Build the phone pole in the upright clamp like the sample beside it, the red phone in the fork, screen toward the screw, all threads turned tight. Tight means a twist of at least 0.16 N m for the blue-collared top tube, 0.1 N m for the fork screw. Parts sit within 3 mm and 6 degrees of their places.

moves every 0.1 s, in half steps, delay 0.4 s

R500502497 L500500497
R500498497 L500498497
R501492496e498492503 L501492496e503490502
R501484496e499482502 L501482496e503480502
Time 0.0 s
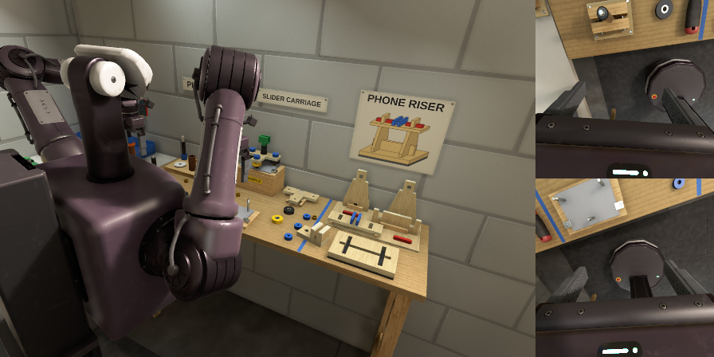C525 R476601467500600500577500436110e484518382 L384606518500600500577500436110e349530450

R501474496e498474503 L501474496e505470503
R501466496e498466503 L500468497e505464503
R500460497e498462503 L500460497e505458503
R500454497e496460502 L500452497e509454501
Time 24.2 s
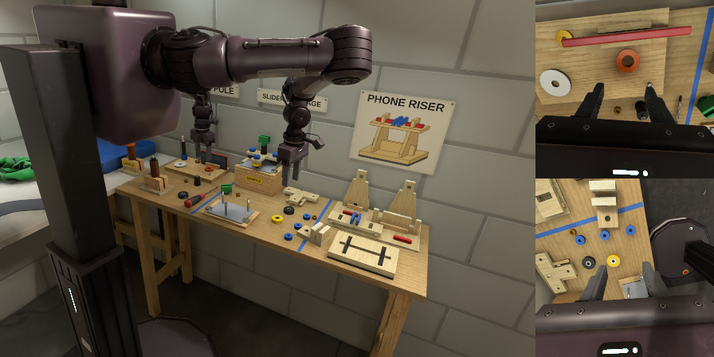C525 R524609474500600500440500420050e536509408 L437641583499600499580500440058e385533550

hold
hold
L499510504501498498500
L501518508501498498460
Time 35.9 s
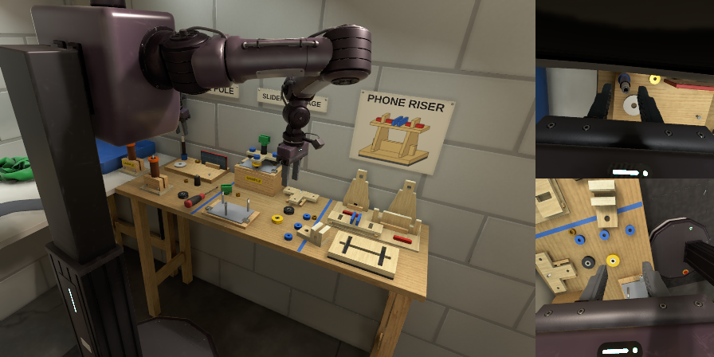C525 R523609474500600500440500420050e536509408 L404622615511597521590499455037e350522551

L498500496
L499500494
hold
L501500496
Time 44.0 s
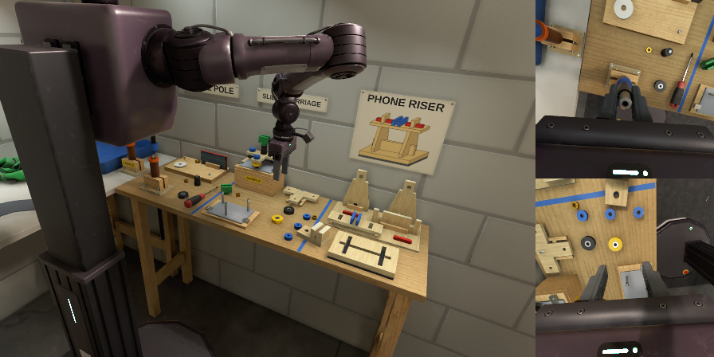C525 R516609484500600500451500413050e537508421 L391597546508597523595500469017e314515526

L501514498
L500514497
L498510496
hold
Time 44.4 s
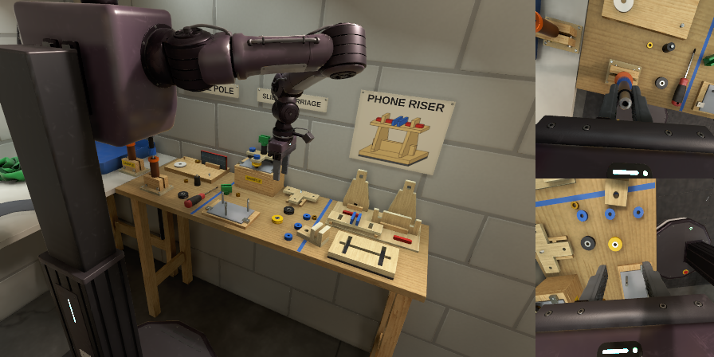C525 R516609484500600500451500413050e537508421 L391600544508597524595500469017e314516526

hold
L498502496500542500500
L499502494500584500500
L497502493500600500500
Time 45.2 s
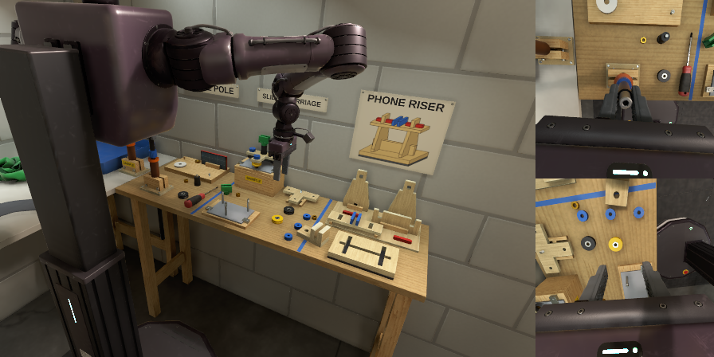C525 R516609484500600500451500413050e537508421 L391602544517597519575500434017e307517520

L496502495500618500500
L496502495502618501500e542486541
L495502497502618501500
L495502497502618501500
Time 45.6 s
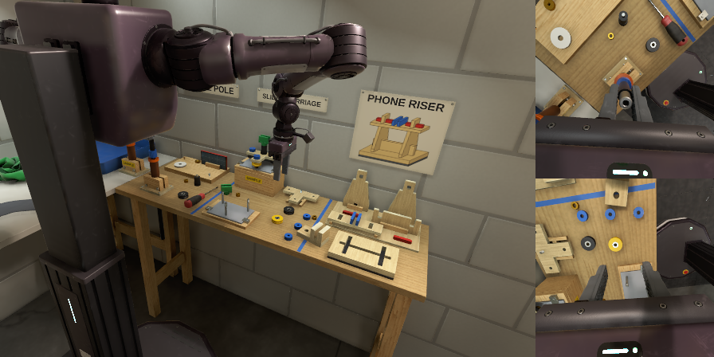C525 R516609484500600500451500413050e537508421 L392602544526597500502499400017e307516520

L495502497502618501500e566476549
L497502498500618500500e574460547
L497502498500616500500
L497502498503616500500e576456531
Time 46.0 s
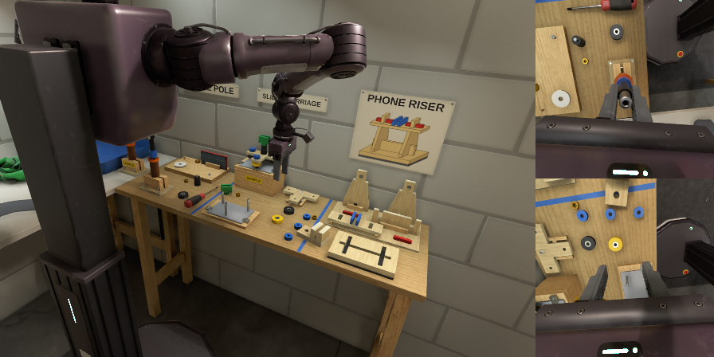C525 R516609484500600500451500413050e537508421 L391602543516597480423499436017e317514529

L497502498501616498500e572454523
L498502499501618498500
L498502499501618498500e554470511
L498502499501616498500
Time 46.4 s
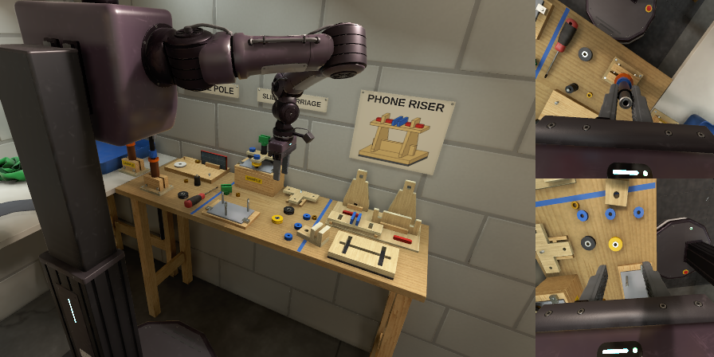C525 R516609484500600500451500413050e537508421 L391602543497597474400499509017e329508536

L500502500501616498500
L500502500500616500500e523476499
L501502498500616500500
L501502498500618500500
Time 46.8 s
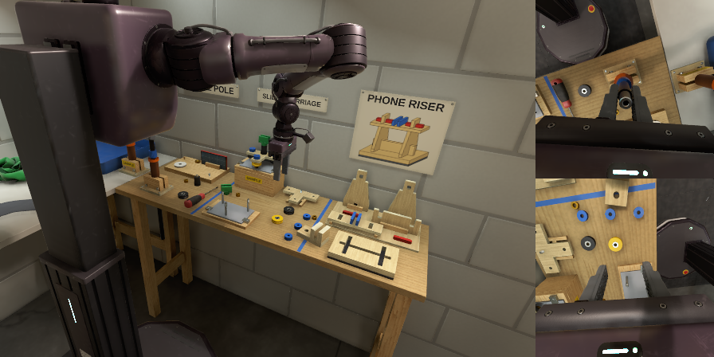C525 R516609484500600500451500413050e537508421 L390603543478597486445499583017e342500539

L501502498500618500500
L501502496498594499510e461506490
L501502496498546499500
L501502496500512500500
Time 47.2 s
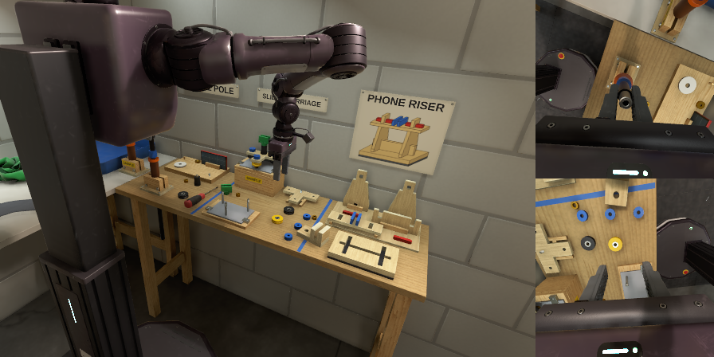C525 R516609484500600500451500413050e537508421 L390603544477597511540499592017e345494538

L501502496
hold
hold
hold
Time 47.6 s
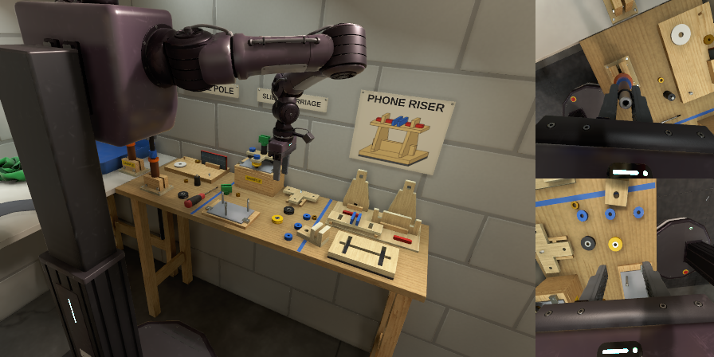C525 R516609484500600500451500413050e537508421 L390603544486597521582500557027e341495537

hold
hold
L498502499496450495500
L498502496494402491500
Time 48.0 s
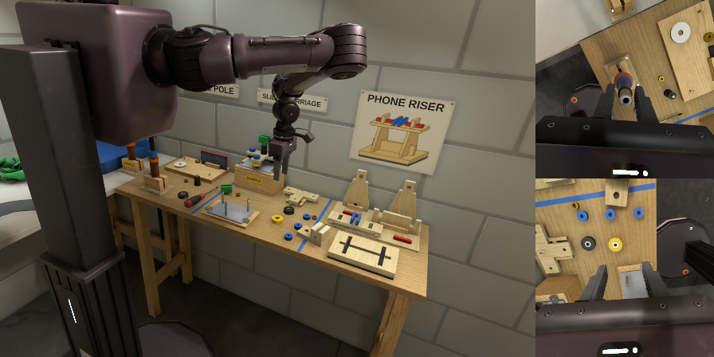C525 R516609484500600500451500413050e537508421 L391603544485597522582500557028e341495537

L498504496494386491500
L498504499495386489500
L498502499499384487500e477514494
L498502496501384488500
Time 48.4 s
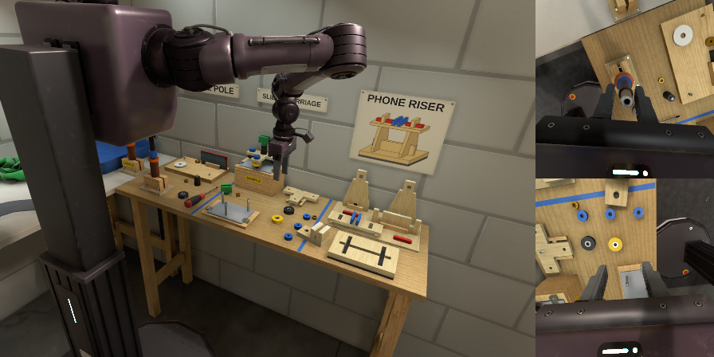C525 R516609484500600500451500413050e537508421 L390603544483597516564499577028e341497538

L498502496502384490500
L497502498507384490500
L498502499510386492500e464512485
L500502497509386494500
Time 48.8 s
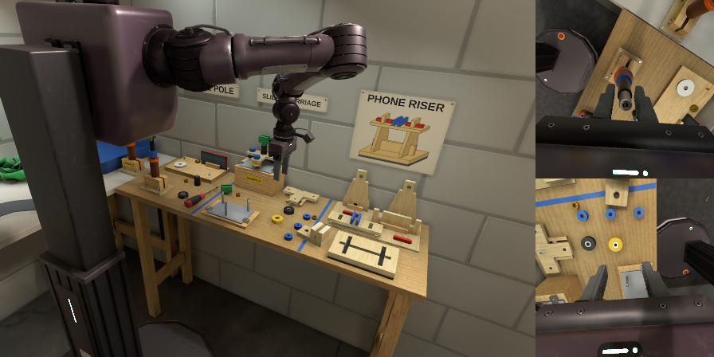C525 R516609484500600500451500413050e537508421 L391603544486599498482499598028e335501537

L501500498511384495500
L498502499511384498500
L498502499507384500500e498506499
L500502500502384501500
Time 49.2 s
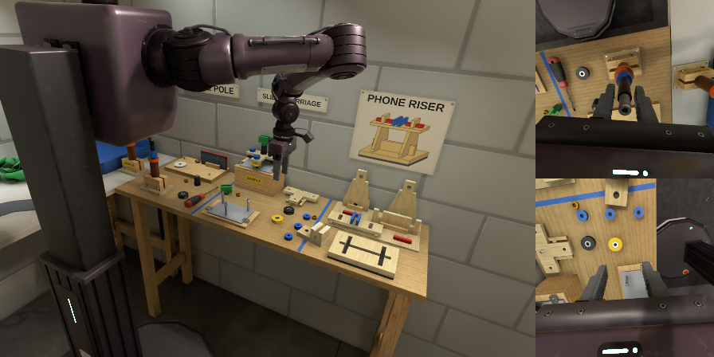C525 R516609484500600500451500413050e537508421 L390603544496600495413499549028e326505534

L501502498500384500500
L500502497500384500500
L497500498500384500500e500502500
L498500499500384500500
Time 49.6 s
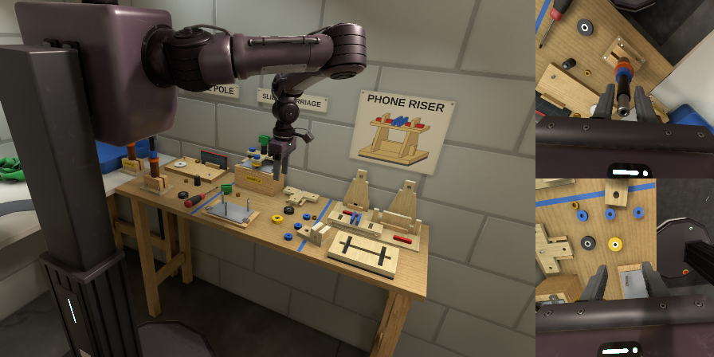C525 R516609484500600500451500413050e537508421 L390603544499600500404499474028e323507532

L500502497500384500500
L500502497500384500500
L498500499500386500500e500500500
L498502499500384500500
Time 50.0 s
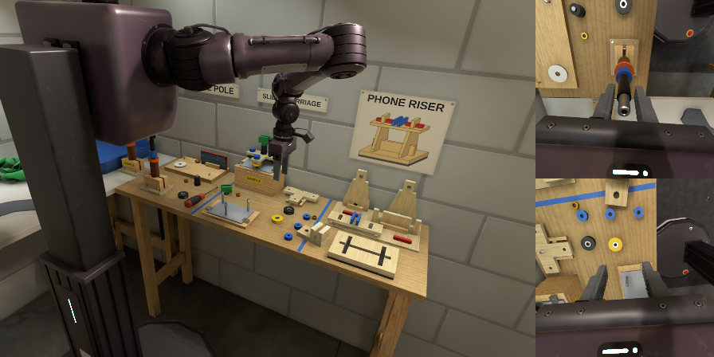C525 R516609484500600500451500413050e537508421 L391603544500600499459499409028e323509532

L500502497500384500500
L498502496500392500472
L498502499500434500500
L498502499500476500500
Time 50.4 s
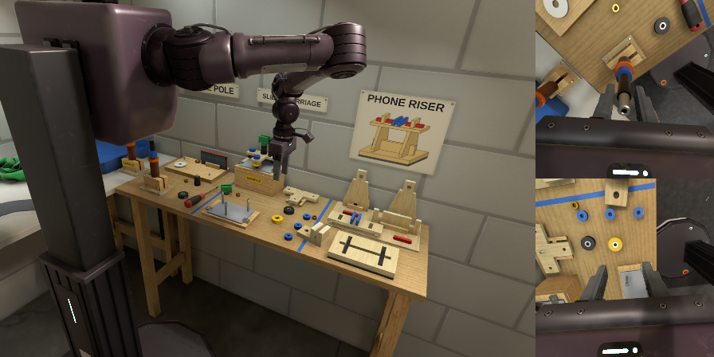C525 R516609484500600500451500413050e537508421 L391603544500600500554500416028e322511532

hold
hold
hold
hold
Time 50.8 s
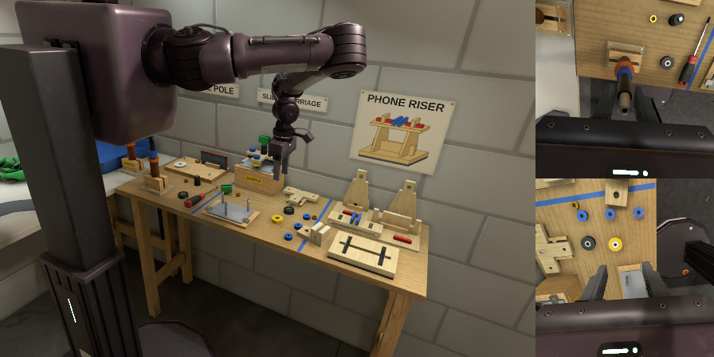C525 R516609484500600500451500413050e537508421 L391603544500600500593500463028e322513532

hold
L498500499500550500500e503490502
L498502499500600500500
L500502497500614500500e507486505
L500502497500616500500
L500502497500616500500
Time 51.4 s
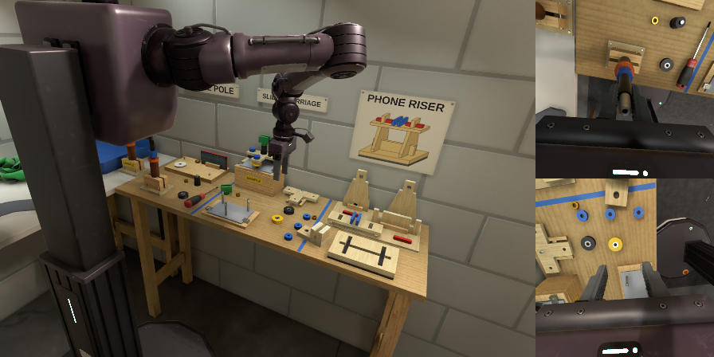C525 R516609484500600500451500413050e537508421 L391603544500600500594500465017e322513532

L500502497500616500500
L500502497500616500500e508486503
L500502497500616500500
L500502497500618500500
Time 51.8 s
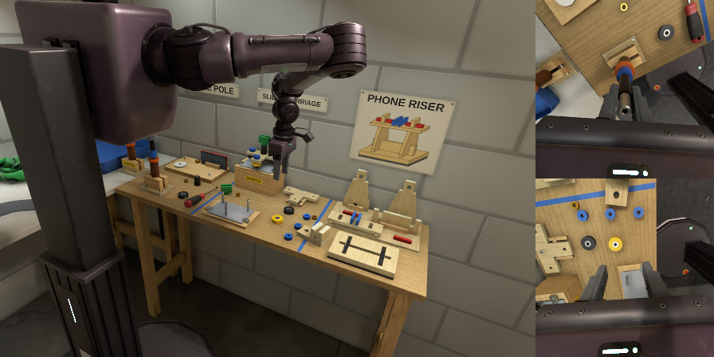C525 R516609484500600500451500413050e537507422 L391603544500600500539500408017e322511532

L498500496500616500500
L498500496500616500500e506488502
L499502494500616500500
L499502494500616500500
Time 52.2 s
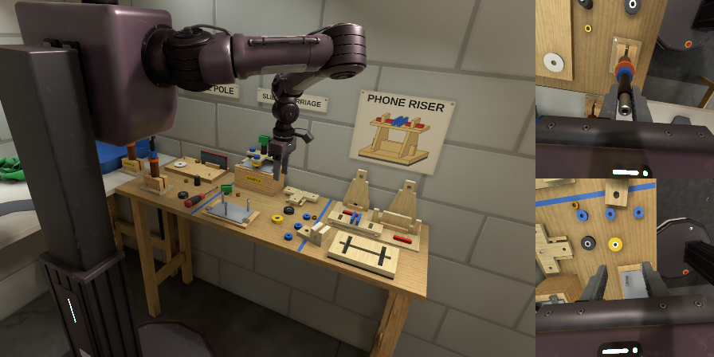C525 R516609484500600500451500413050e537508421 L391603544499600500444500417017e323509532

L498502496500616500500e506486502
L498502496500616500500
L498502496500616500500
L498502496500616500500
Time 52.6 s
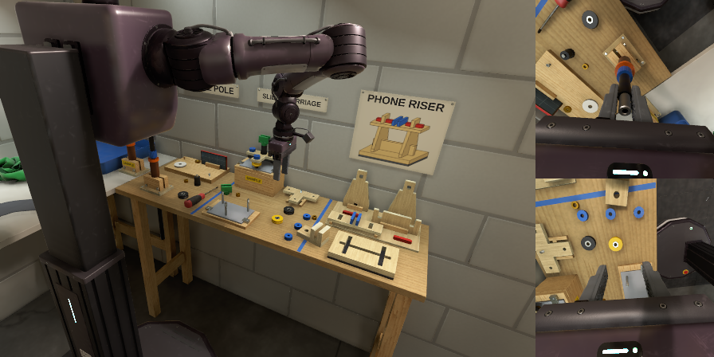C525 R516609484500600500451500413050e537508421 L391603544499600500400500491017e323507532

L498502496500616500500e510484502
L498502496500616500500
L498502496500616500500
L498502496500616500500e502504501
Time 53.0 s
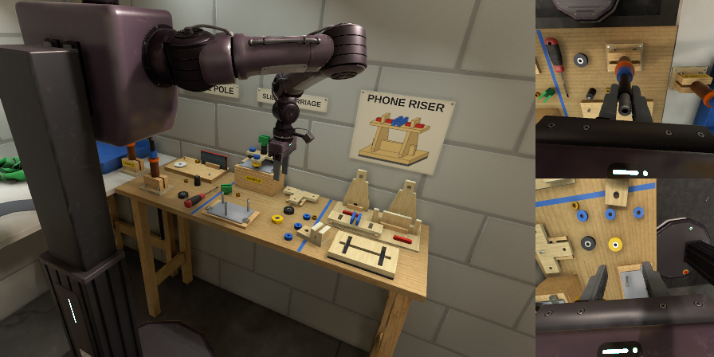C525 R516609484500600500451500413050e537508421 L391603544500600500430500571017e324505532

L497502498500616500500
L497502498500616500500
L497502498502608501510
L497502498500566500500
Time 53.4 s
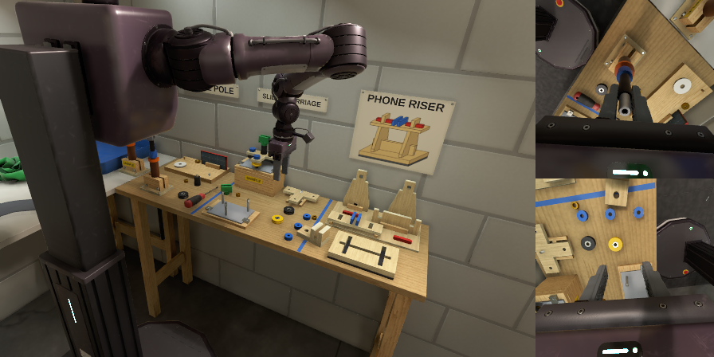C525 R516609484500600500451500413050e537508421 L391603544500600500500500600017e325503532

L497500498500522500500
hold
hold
L500502500
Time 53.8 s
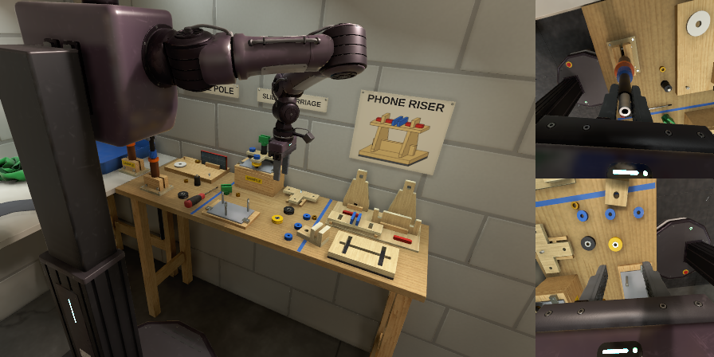C525 R516609484500600500451500413050e537508421 L391603544500600500579500561017e324503532

hold
hold
hold
hold
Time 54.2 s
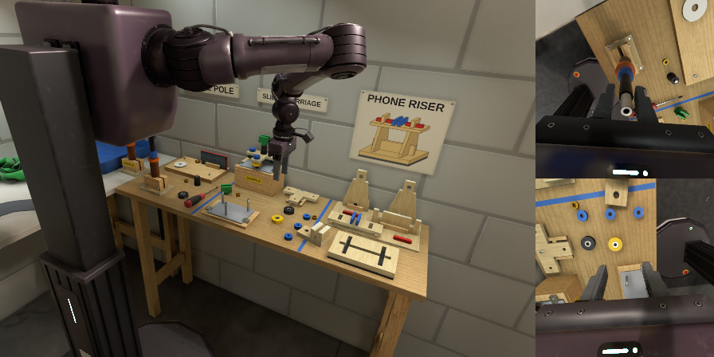C525 R516609484500600500451500413050e537508421 L390603543500600500582500558027e324503532

L500502497501452498500
L500502497500402500500e499506502
L497502498500384500500
L498500499500384500500e502504501
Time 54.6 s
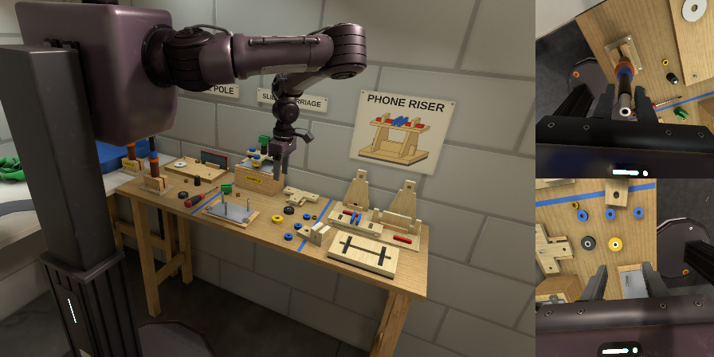C525 R516609484500600500451500413050e537508421 L391603544500600500582500558027e325503532

L498502499500382500500
L500502497500382500500
L500502497500382500500e499504502
L498500499500382500500
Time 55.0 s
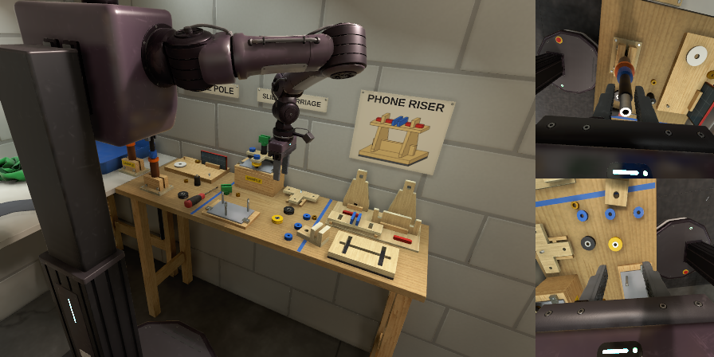C525 R516609484500600500451500413050e537508421 L391603544500600501525499597027e324505532

L498500499500384500500
L498502499500384500500
L498502499500382500500e503502502
L498502499500382500500
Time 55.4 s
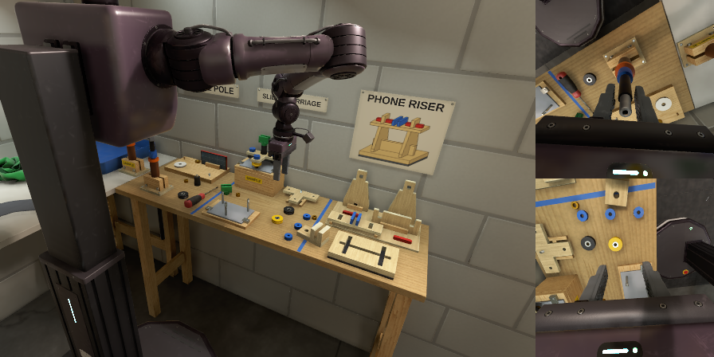C525 R516609484500600500451500413050e537508421 L391603544500600500440500580027e324507532

L500502497500382500500
L498502496500384500500
L500500497500384500500e502502501
L500502497500384500500
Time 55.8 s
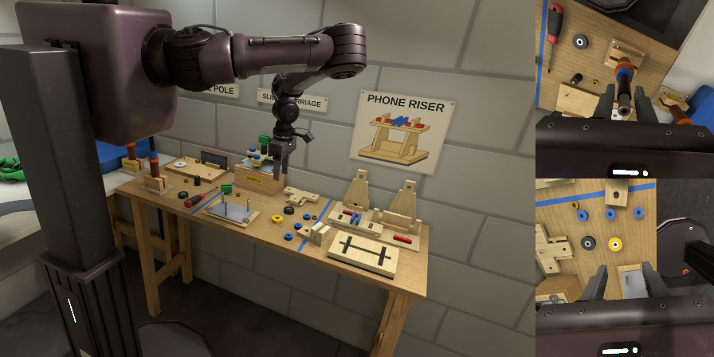C525 R516609484500600500451500413050e537508421 L391603544500600500400500493027e323509532

L498502499500384500500
L498502499500382500500
L498500499500382500500e504502501
L500502497500384500500
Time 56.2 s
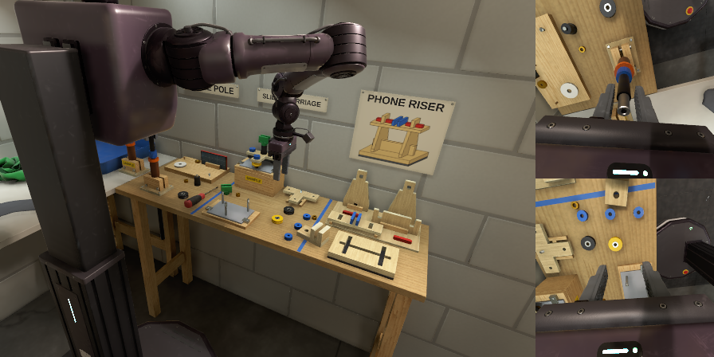C525 R516609484500600500451500413050e537508422 L391603544500600500443500418027e322511532

L500500497500382500500
L500502497500382500500e502504501
L498502499500384500500
L498502499500392500472
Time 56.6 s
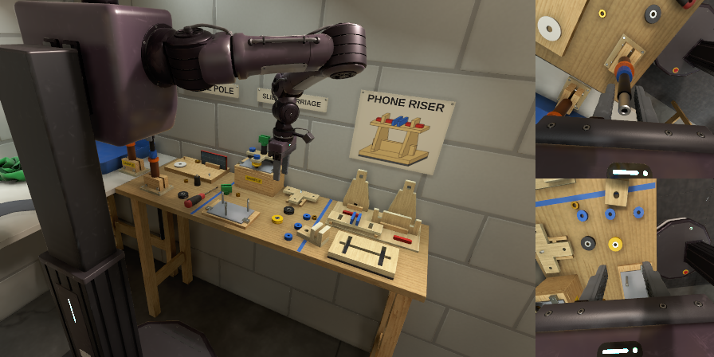C525 R516609484500600500451500413050e537508421 L391603544500600500517500402027e322512532

L498502499500432500500
L498502499500476500500
hold
hold
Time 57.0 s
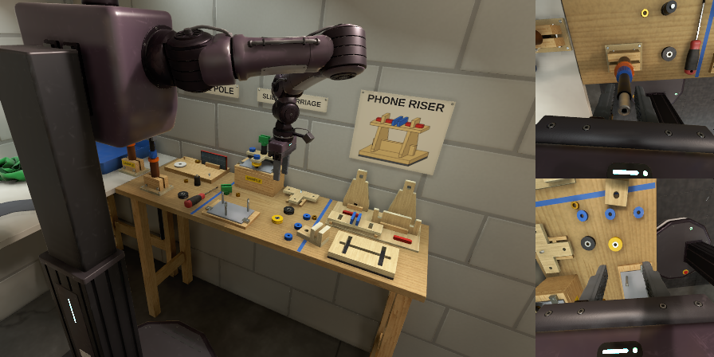C525 R516609484500600500451500413050e537508421 L391603544500600500591500459027e321514531

hold
hold
hold
L500500497500550500500e505492503
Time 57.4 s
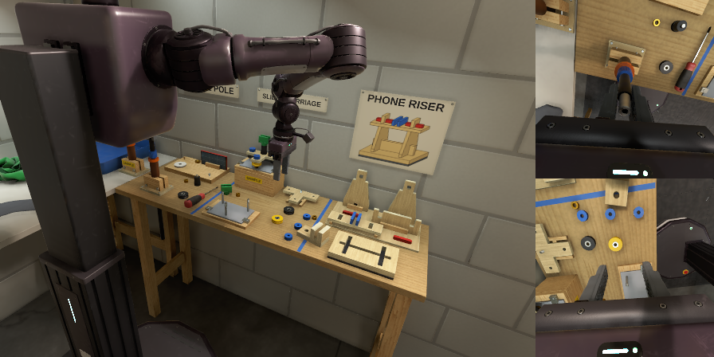C525 R516609484500600500451500413050e537508421 L391603544500600500595500469017e321515531

L500502497500600500500
L500502497500616500500e505490503
L500502497500616500500
L500502497500616500500e505488503
L500502497500618500500
L500502497500618500500
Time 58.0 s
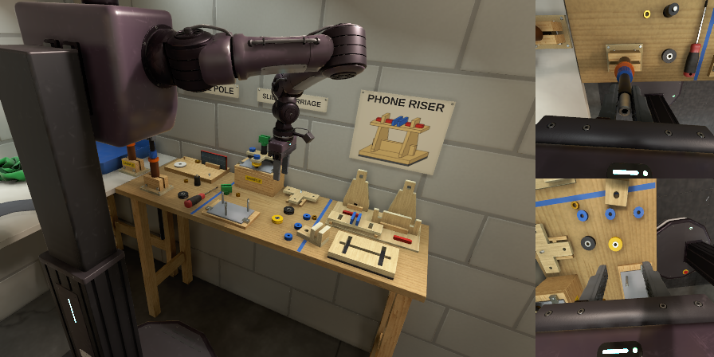C525 R516609484500600500451500413050e537508421 L391603544500600500578500437017e322514532

L498502496500618500500e508490503
L498502496500618500500
L498500496500618500500
L498500496500616500500
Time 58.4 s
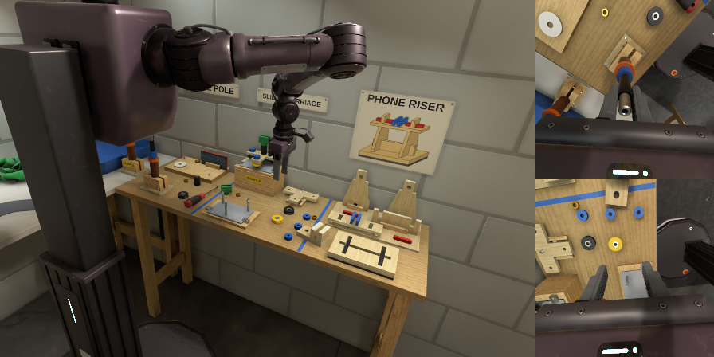C525 R516609484500600500451500413050e537508421 L391603544500600500500500400017e322512532

L498500496500616500500e512486504
L498500496500618500500
L498500496500618500500
L498500496500618500500
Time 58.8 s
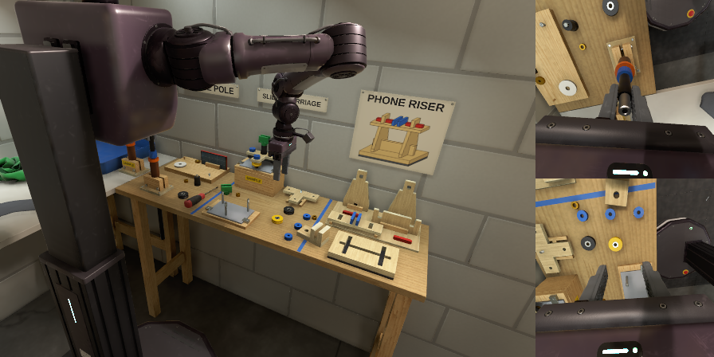C525 R516609484500600500451500413050e537508421 L391603544500600500422500438017e322510532

L498500496500618500500e508486503
L498502496500618500500
L498502496500616500500
L498502496500616500500
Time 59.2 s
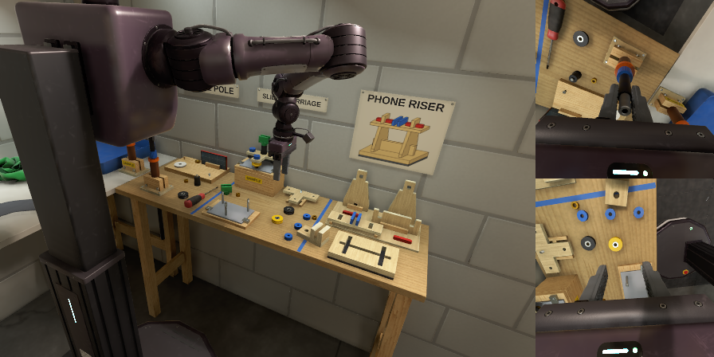C525 R516609484500600500451500413050e537508421 L391604544500600500402500521017e323509532

L498502496500618500500e506486502
L498502496500618500500
L498502496500618500500
L497502498501618498500e506486499
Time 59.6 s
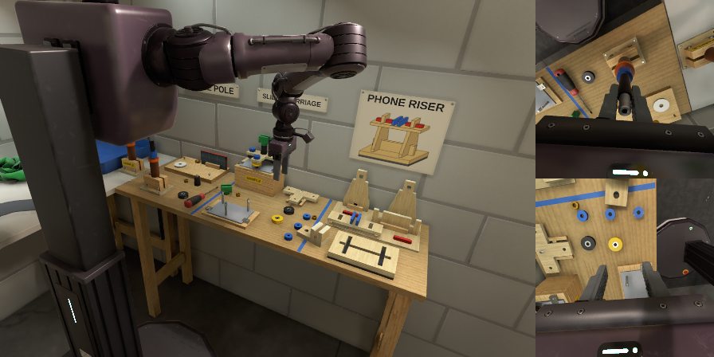C525 R516609484500600500451500413050e537508421 L391604544500600500455500590017e324507532

L497502498501608498510
L497500498500568500500
hold
hold
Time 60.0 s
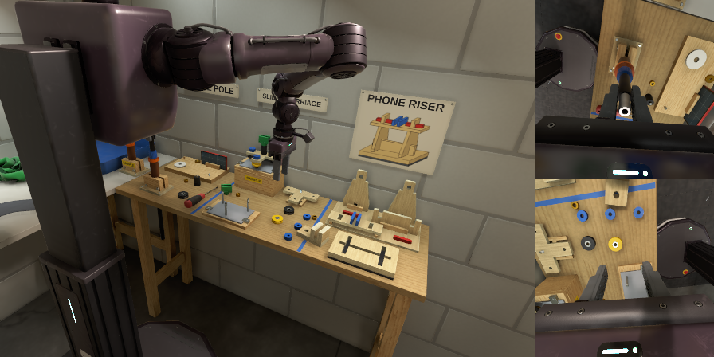C525 R516609484500600500451500413050e537508421 L391604544500600500542500591017e324505532

hold
L501502498
hold
hold
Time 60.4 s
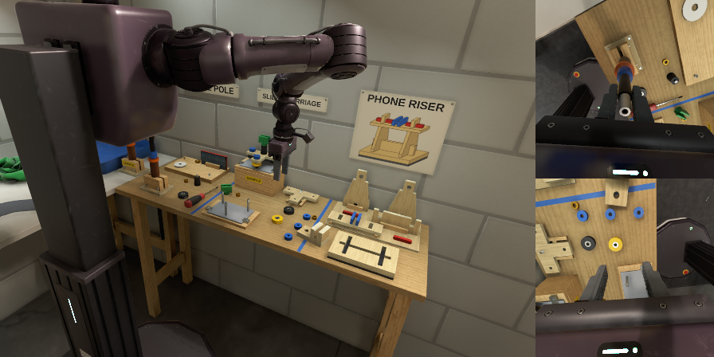C525 R516609484500600500451500413050e537508421 L391604544500600500582500557027e325503532

hold
hold
L497500498501452498500
L498502499501402498500
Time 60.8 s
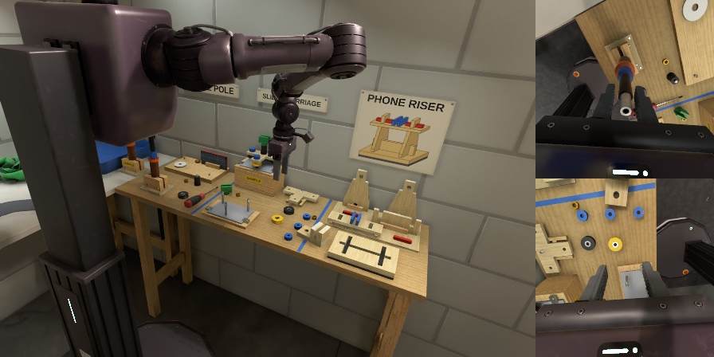C525 R516609484500600500451500413050e537508421 L391604544500600500582500558027e325503532

L498502499500384500500e503506502
L498502499500382500500
L498500499500384500500
L500502497500382500500
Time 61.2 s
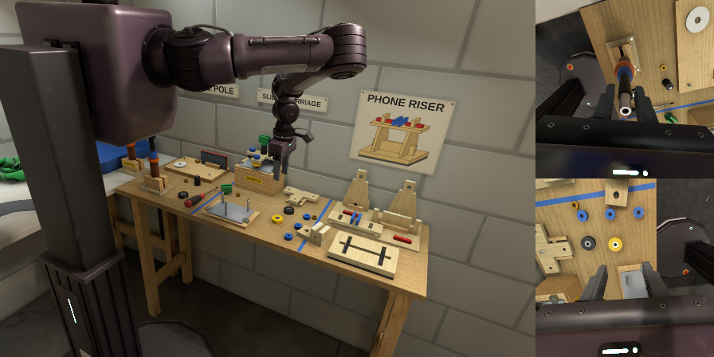C525 R516609484500600500451500413050e537508421 L391604544501600501556499583027e324505532

L500502497500382500500e505502503
L497502498500384500500
L498500499500384500500
L498502499500384500500
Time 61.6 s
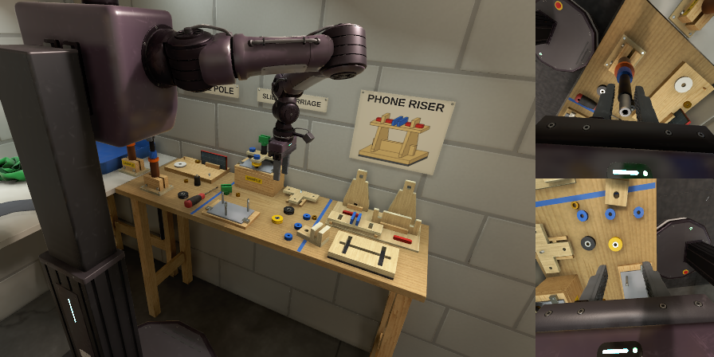C525 R516609484500600500451500413050e537508421 L391603544500600501481499598027e324506532

L498502499500382500500e502504501
L498502499500382500500
L500500497500384500500
L498502496500382500500e502504501
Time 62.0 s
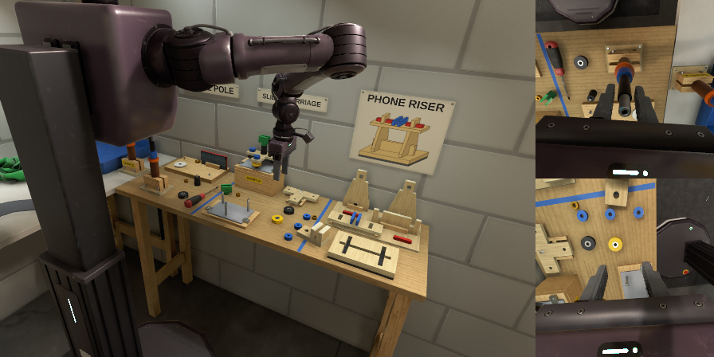C525 R516609484500600500451500413050e537508421 L391604544499600500412499547027e323508532

L500502497500382500500
L500502497500384500500
L498502499500384500500
L498502499500384500500e500504500
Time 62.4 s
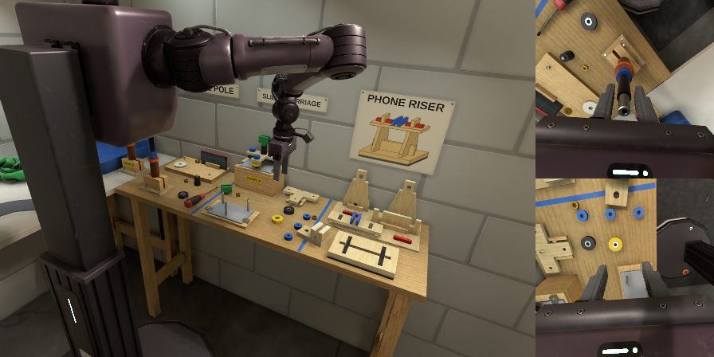C525 R516609484500600500451500413050e537508421 L391604544499600499408499461027e323510532

L500500497500382500500
L500500497500382500500
L498502499500382500500e502502501
L498502499500382500500
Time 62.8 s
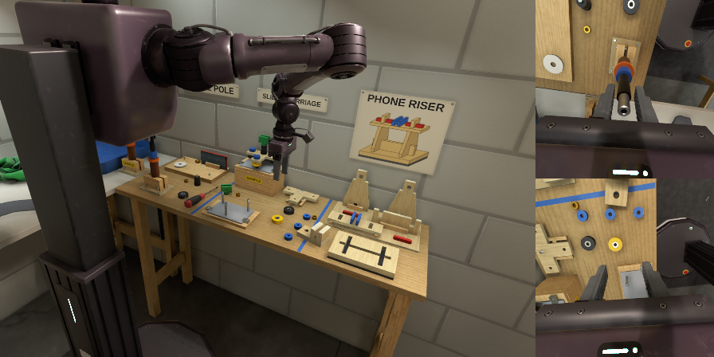C525 R516609484500600500451500413050e537508421 L391604544500600499484499401027e322512532

L500502497500384500500
L500502497500392500472
L498502499500432500500e502496501
hold
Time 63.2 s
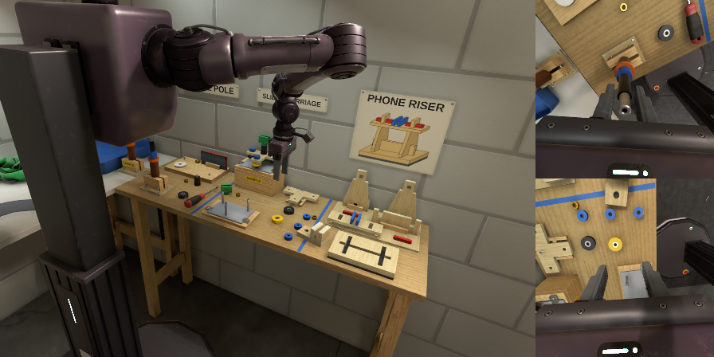C525 R516609484500600500451500413050e537508421 L391603544500600500558500419027e322513532

hold
L500500497500500500500
hold
hold
